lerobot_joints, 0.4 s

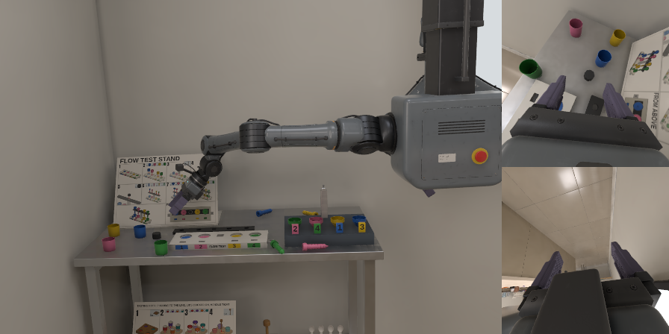R joints 127 -20 -108 117 -72 46 135, 214 -22 147, -11 -57 -81, 98 -18 0, 94. L joints 57 96 -72 71 -65 -36 -17, 265 895 115, -12 70 -70, 99 16 0, 71. Torso joints 398. Camera -1440 618 606, 98 -1 -20, -2 -100 -5
{"right_j1.pos": 127.1, "right_j2.pos": -20.3, "right_j3.pos": -108.1, "right_j4.pos": 116.6, "right_j5.pos": -72.4, "right_j6.pos": 46.4, "right_j7.pos": 134.5, "right_grip.pos": 100, "left_j1.pos": 57.4, "left_j2.pos": 96.2, "left_j3.pos": -71.7, "left_j4.pos": 71.2, "left_j5.pos": -65.1, "left_j6.pos": -36.3, "left_j7.pos": -17.4, "left_grip.pos": 76, "t1.pos": 398.3}

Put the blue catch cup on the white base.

{"right_j1.pos": 127.1, "right_j2.pos": -20.3, "right_j3.pos": -108.1, "right_j4.pos": 116.6, "right_j5.pos": -72.4, "right_j6.pos": 46.3, "right_j7.pos": 134.5, "right_grip.pos": 100, "left_j1.pos": 52.6, "left_j2.pos": 97.5, "left_j3.pos": -75.8, "left_j4.pos": 69.4, "left_j5.pos": -47.5, "left_j6.pos": -32.5, "left_j7.pos": -29.2, "left_grip.pos": 76, "t1.pos": 398.2}
